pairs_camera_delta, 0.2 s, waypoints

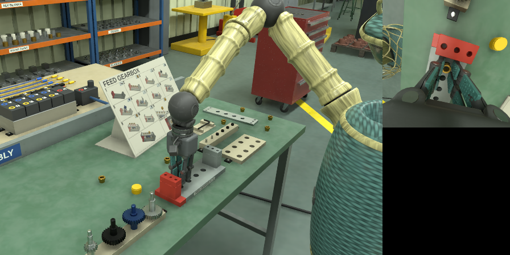R -32 149 1166, -4 90 43, -81 -28 52, 18. Base. Camera 1527, 4 -90 -44

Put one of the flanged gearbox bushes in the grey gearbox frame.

position x=+0 y=+3 z=+2 rotation rx=+0.0 ry=+0.0 rz=+0.1 grip=-17 | base forward=+0 left=+0 turn_left=+0.0
